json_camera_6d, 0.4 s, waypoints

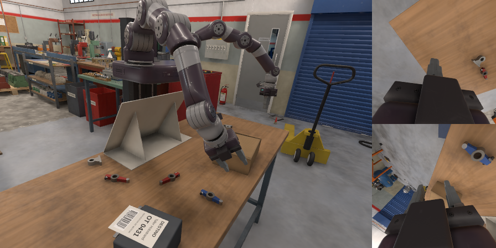R 156 125 627, 52 66 54, -85 42 31, 52. L 512 -109 1263, -9 96 26, -96 -1 -29, 0. Base. Camera 463, 7 -93 -36
{"right": {"position": [0.156, 0.125, 0.627], "rotation": [0.020, 0.619, -0.785, -0.851, 0.422, 0.311], "gripper": 0.052}, "left": {"position": [0.512, -0.109, 1.263], "rotation": [0.281, 0.278, -0.919, -0.955, -0.009, -0.295], "gripper": 0.000}, "base": [0.000, 0.000, 0.000]}

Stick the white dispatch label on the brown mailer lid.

{"right": {"position": [0.158, 0.124, 0.629], "rotation": [0.019, 0.617, -0.787, -0.852, 0.421, 0.310], "gripper": 0.052}, "left": {"position": [0.514, -0.109, 1.265], "rotation": [0.282, 0.277, -0.919, -0.955, -0.010, -0.296], "gripper": 0.000}, "base": [-0.006, -0.022, -0.027]}
